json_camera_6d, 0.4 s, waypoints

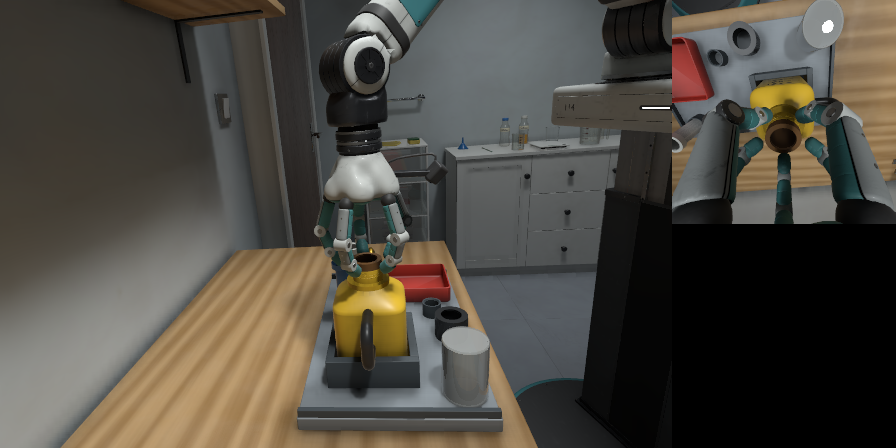R 44 47 567, 9 95 30, -91 20 -36, 56, tips 0 -36 146, 34 -11 146, 21 29 147, -21 29 146, -34 -11 146. Camera 415, -9 -95 -30
{"arm": {"position": [0.044, 0.047, 0.567], "rotation": [0.398, 0.246, -0.884, -0.913, 0.197, -0.356], "gripper": 0.056, "thumb": [0.000, -0.036, 0.146], "index": [0.034, -0.011, 0.146], "middle": [0.021, 0.029, 0.147], "ring": [-0.021, 0.029, 0.146], "little": [-0.034, -0.011, 0.146]}}

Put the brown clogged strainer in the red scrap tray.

{"arm": {"position": [0.043, 0.047, 0.568], "rotation": [0.382, 0.250, -0.890, -0.920, 0.194, -0.341], "gripper": 0.040, "thumb": [0.000, -0.029, 0.146], "index": [0.027, -0.009, 0.146], "middle": [0.017, 0.024, 0.147], "ring": [-0.017, 0.024, 0.146], "little": [-0.028, -0.009, 0.146]}}
